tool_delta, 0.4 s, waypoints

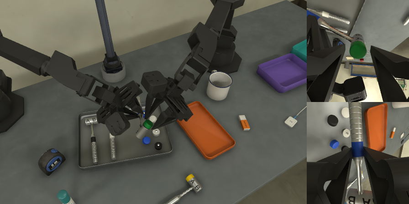R -41 578 451, 60 78 18, 74 -63 25, 15. L -6 533 392, -56 78 -29, 49 3 -87, 38. Camera 717, 0 76 65, 100 0 0

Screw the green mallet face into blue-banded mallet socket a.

R500500500500500500490 L500500500500500397499
